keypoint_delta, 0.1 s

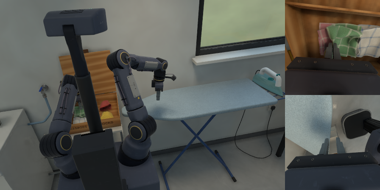R 50 704 1086, -9 100 -2, -4 -2 -100, 22. L -522 855 1240, 0 100 -1, 18 -1 -98, 2. Base. Camera 1745, -4 53 85, 100 7 0

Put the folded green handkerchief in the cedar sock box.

L498508504500500509502500500 B500500500
